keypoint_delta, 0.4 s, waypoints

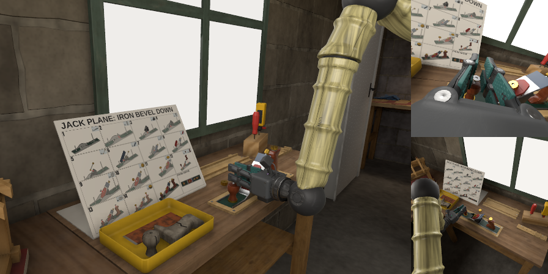R 101 325 831, -64 4 77, 77 0 64, 16. Base. Camera 426, 1 26 97, 100 -3 0

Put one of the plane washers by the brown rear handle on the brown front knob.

R500505501504500503494500495 B500500500
